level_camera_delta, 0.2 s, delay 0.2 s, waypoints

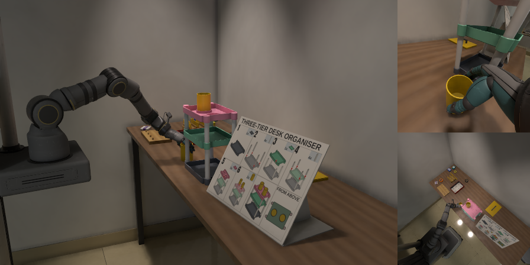R -63 522 1669, 42 82 38, 67 0 -75, 68, tips 12 -1 105, 18 80 106, 3 80 105. Base. Camera 580, 0 26 97, 100 2 0

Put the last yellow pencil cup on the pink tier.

R500503500500499500493t500505500i500497500m500495500 B499499500
